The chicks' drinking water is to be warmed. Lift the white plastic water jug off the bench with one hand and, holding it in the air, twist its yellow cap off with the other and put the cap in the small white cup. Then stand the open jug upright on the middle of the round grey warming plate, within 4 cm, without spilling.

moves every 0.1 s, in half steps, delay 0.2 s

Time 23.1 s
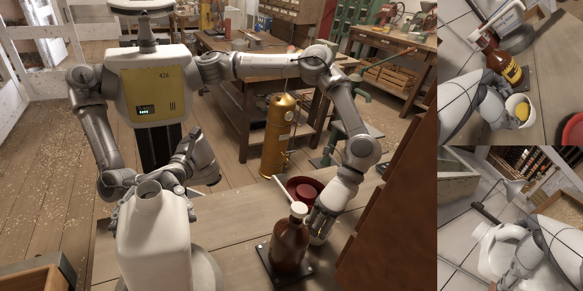C536 R471592320524505403403499476104t508486631i526619631m507615635r489615631e419642395 L572645360500600499570500571056t513485634i525413636m507413635r489413631e579563456

R495516503t495534501 L492446512
R497518503t495534501 L487426519
R497518503t495534501 L480416530
R497518503t495534501 L475414541
R497514503t495534501 L473418547
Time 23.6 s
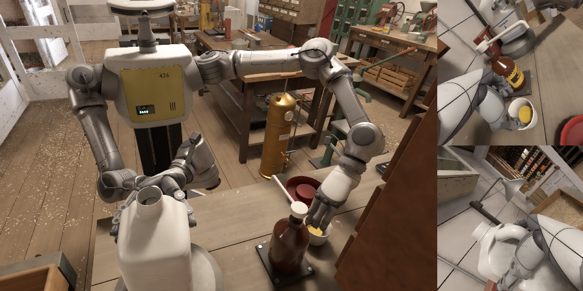C536 R471597320524505403403499476104t508486631i526619631m507615635r489615631e418645396 L570633363500600499570500571059t512487634i525411636m507412635r489411631e579555462

Rt495534501 L472426548e499456543
Rt495534501i497462507 L474440543
Rt495534501 L479456532
Rt495534501 L487474519
Rt495534501
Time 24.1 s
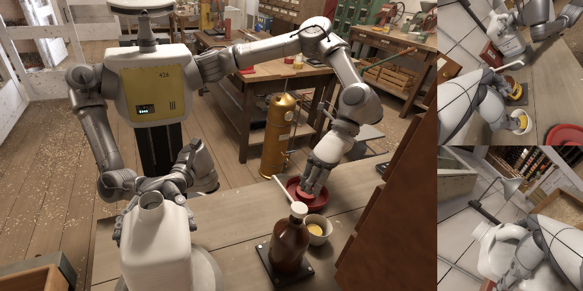C536 R471600320524504403403499476104t508486631i526619631m507615635r489615631e417646397 L564614374501600499570500571059t512487634i525411636m507412635r489411631e579544475

Rt495534501 L498496501
Rt495534501
Rt495534501
R498500501t497517502i498481505m500488501r500493502
Rt500499500i500500501m500500501r500500501
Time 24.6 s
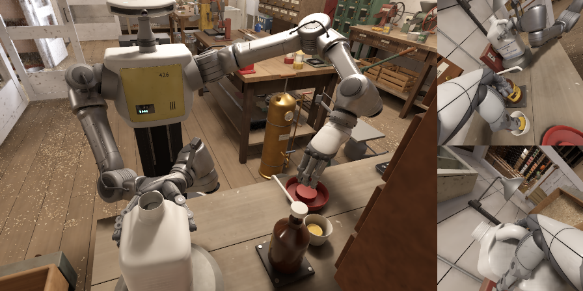C536 R471600320524504403403499476104t508486631i526619631m507615635r489615631e417646397 L563612376500600499570500571059t512487634i525411636m507412635r489411631e579544475

Ri500500501m500501500r500500499
Rt500499499i500498500m500500499r500500499
Ri500497501m500500499
Rt500502500i499499500m500501499r500502499
Rt500498498i499502497m500505497r500505497
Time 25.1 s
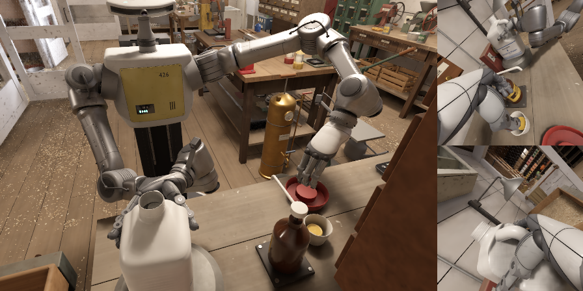C536 R471600320524504403403499476104t508482629i527626629m507617635r489617630e417646397 L563612376500600499570500571059t512487634i525411636m507412635r489411631e579544475

Rt499495496i498504494m500509493r500509494 L497496503
Rt499493496i498507491m499509493r500508494
Rt499496499i499503495m499505496
Ri500499501
Ri500495505
